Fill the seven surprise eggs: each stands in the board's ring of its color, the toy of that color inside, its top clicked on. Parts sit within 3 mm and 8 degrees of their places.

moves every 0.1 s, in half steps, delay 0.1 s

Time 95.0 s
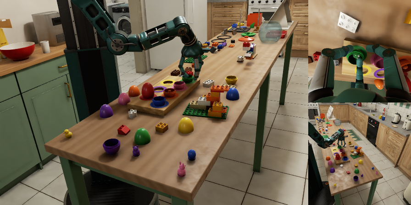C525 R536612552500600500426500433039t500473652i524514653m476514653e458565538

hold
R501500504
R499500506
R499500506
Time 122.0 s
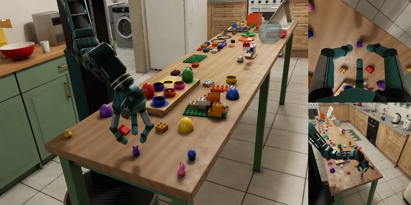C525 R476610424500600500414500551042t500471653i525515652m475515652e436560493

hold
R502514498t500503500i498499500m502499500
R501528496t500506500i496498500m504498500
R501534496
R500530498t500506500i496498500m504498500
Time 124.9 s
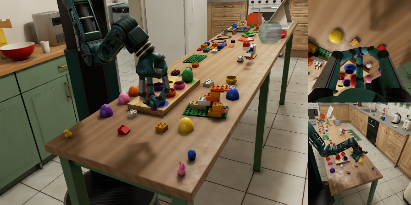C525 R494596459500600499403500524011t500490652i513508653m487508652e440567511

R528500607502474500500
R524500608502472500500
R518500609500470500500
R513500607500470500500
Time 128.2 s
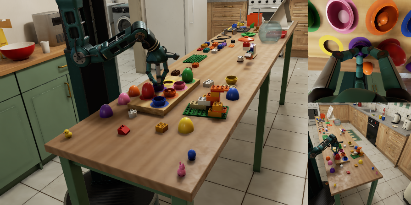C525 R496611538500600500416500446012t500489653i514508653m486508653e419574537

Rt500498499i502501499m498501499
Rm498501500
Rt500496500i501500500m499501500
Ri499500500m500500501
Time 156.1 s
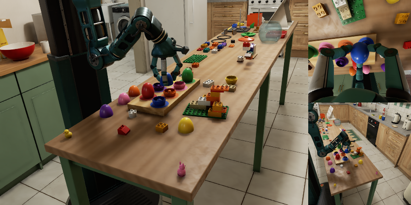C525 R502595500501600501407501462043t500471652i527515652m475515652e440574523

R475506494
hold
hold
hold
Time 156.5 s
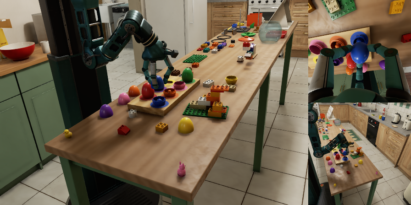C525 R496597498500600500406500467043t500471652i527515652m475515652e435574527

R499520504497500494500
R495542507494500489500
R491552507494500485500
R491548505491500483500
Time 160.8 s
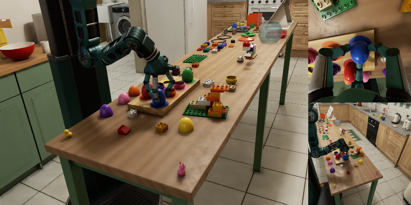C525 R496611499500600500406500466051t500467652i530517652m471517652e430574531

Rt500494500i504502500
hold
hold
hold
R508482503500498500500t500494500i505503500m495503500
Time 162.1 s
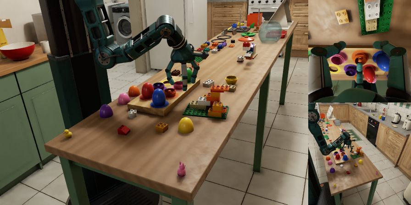C525 R527604514499600500415499447078t500452652i541524652m459524652e454572521

R603500558500492498500
R602500560500494498500
R600500562502494498500
R599500567502496498500
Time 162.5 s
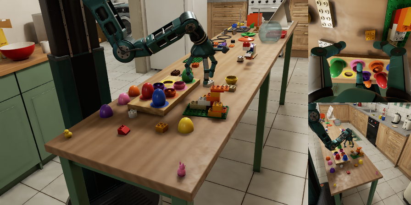C525 R548604527499600500418499443078t500452652i541524652m459524652e471567523

R597502567500496498500
R595504569500496498500
R591508568502496498500
R582510563502496498500
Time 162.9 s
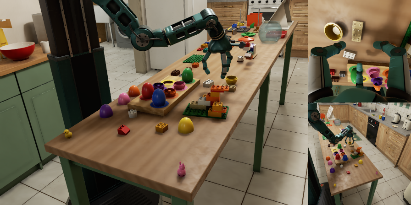C525 R567605541499600500420499440078t500452652i541524652m459524652e488556528

R571510556
R555508543500498498500
R539504529500498498500
R518502514
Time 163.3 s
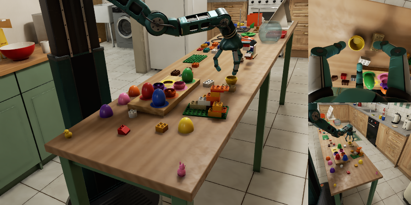C525 R579607551499600500421499438078t500452652i541524652m459524652e500545533

hold
R500502500
hold
hold
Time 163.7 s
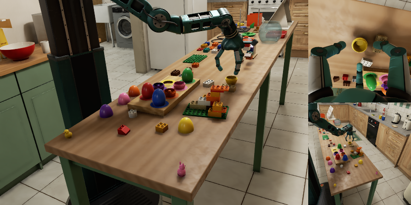C525 R580607552500600500421500438078t500452652i541524652m459524652e501544533

R502518500t500503500i498499500m502499500
R502538498t500505500i496498500m504498500
R500546498t500505500
R500542500t500505500i496498500m504498500
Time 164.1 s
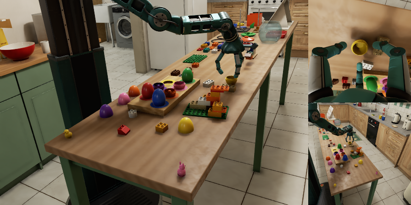C525 R580613552500600500421500438072t500457652i538522652m462522652e502542534

R500532500t500505500i496498500m504498500
R500520500t500505500i496498500m504498500
R500510500t500505500i496498500m504498500
Rt500505500i496498500m504498500
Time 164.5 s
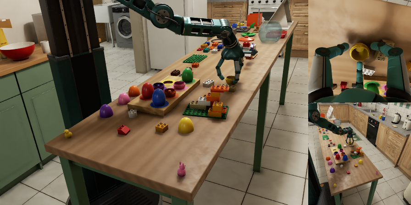C525 R580618552500600500421500439061t500462652i534520652m466520652e504540534

Rt500505500i496497500m504498500
Rt500505500i496497500m504498500
Rt500505500i496498500m504498500
Rt500505500i496498500m504498500
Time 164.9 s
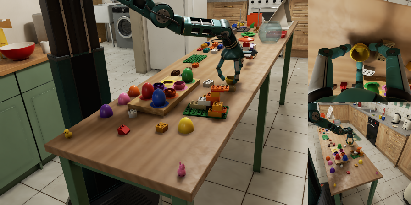C525 R580618552500600500421500439052t500468652i530517652m470518652e504540534

Rt500501500i496497500m501500500
R500496500t500503499i495497499m504498499
R496480501t500507497i491495496m509495497
R488462500500498500500t500511496i488493495m513492495
R470446500
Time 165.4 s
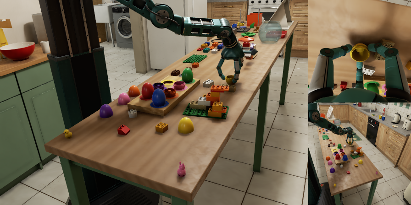C525 R580615552500600500421500438047t500470652i528516652m471517652e501544533

R454436503500496500500t500509497m512493496
R438426505500496500500
R424422505500494500500
R410426507500492502500
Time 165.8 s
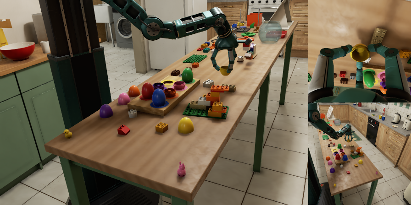C525 R570601552501600500423501436046t500471652i527516652m472516652e489555533

R402438508500490502500
R394456507500488502500
R388474508500488502500
R384488509498486502500
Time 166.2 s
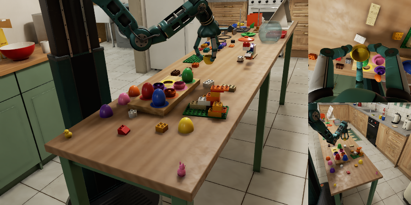C525 R552591554501600501427501432046t500471652i527516652m472516652e480562533

R382498511498486502500
R384508511500484502500
R386518510501482504500
R400532508500484502500
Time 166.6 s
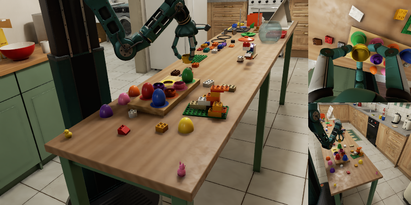C525 R528589555501600500434501425046t500471652i527516652m472516652e462570531

R416544506500486502500
R440544505500490502500
R460540504500492502500
R480526503
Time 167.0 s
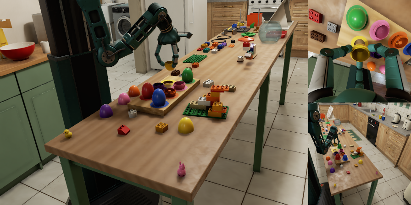C525 R510597557500600500442500419046t500471652i527516652m472516652e445574528

hold
R500502500
hold
hold
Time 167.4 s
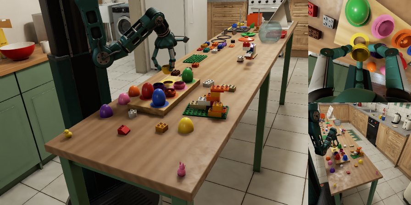C525 R507600557500600500443500418046t500471652i527516652m472516652e441574527

R500514500
R502536502
R500550502
R500554500
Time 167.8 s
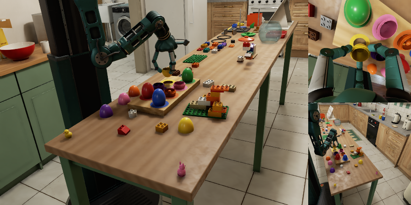C525 R508605557500600500443500418046t500471652i527516652m472516652e440574527

R500546500
R500532500
R500518500
R500512500
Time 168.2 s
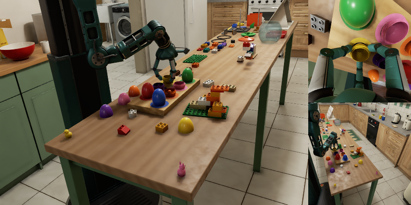C525 R508614557500600500443500418046t500471652i527516652m472516652e436574526

R500506500
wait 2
Rt500506498i493495498m507496498
Rt500501500i498499500m502499500
Rt500499500i501500500m499500500
Rt500499500i501501500m499501500
Rt500498500i502501500m498501500
Rt500498500i502501500m498501500
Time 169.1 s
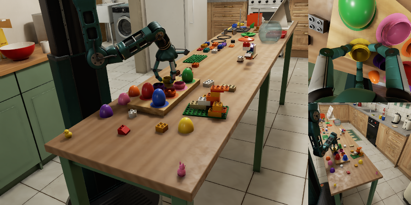C525 R508615557500600500443500418051t500468652i530517652m470517652e436574526

Rt500492500i506503500m494503500
Ri505503500m495503500
Rt500494500m497502500
hold
hold
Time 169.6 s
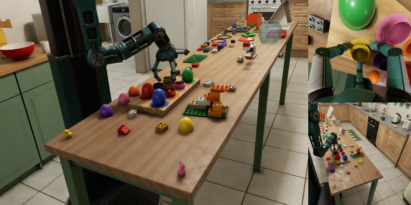C525 R508615557500600500443500418063t500461652i535520652m465520652e436574526

hold
R503482493500502500500t500504500i497498500m503498500
R506462483500506500500t500509500i492495500m508496500
R513446462500516500500t500502500i497498500m502499500
R518442441500524500500t500505499i493496498m507496499
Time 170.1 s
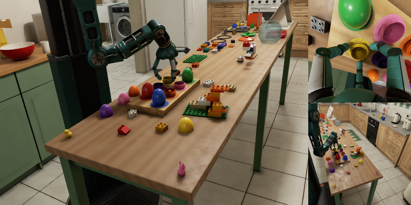C525 R508610555500600500441500419053t500466652i531518652m469518652e438574526

R521442420500530500500t500503500i497498500m502499500
R519446406498534500500t500504500i496498500m503498500
R512456399498538500500t500499501i501501501m500500501
R507470396498540500500t500503499i495497499m506497499
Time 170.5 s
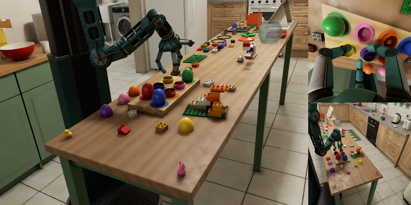C525 R512599540500600501427501432047t500469652i527515652m472516652e441574526

R499482393500540502500t500502500i499499500m501499500
R491492394498538502500t500503499i497498499m502499499
R483498397498538500500t500506499i494496498m506497498
R477500398498540500500t500501500i499499500m501499500
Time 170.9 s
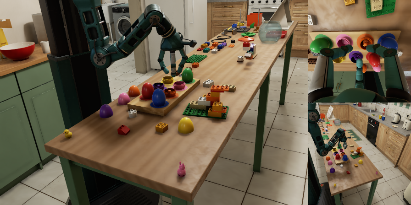C525 R512595516500600501409500458041t500471652i524514652m475514652e443574524

R470500401498540500500t500503499i496498499m505497499
R464502402498540500500t500497501i504502502m497502502
R456502407498538500500
R451502410498538500500
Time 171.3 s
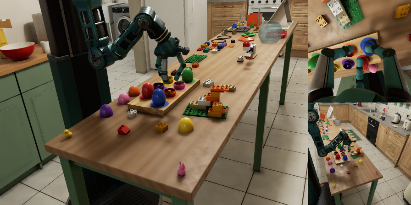C525 R506595498500600501402501482034t500474651i521512651m478512651e442574522

R443500413498540502500
R438500418498540502500
R433500425498538500500
R427502430498538500500
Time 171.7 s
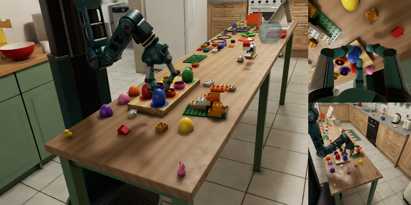C525 R493595478500600501401500514041t500471652i525514653m475514653e439574521

R424500434498540502500
R418500439498540502500
R415500446500538502500
R413502454500538502500
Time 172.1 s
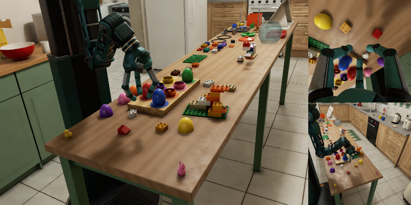C525 R477595464501600500409500541041t500471652i525514653m475514653e438574521

R409500461498540502500
R406500467498540502500
R405502473498538500500
R404504480500538500500
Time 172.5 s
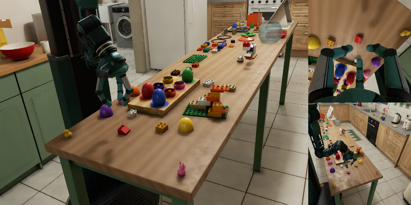C525 R458595456501600501424500565041t500471652i525514653m475514653e436574522

R403512486500540502500
R402522492500540502500
R401534500500538502500
R404542508500538502500
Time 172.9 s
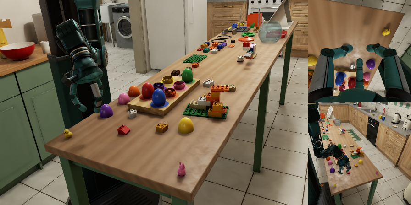C525 R437598453501600501446500584041t500471652i525514653m475514653e435574525

R415546512498534502500
R429546514498528502500
R447538514500522502500
R463528511500516502500
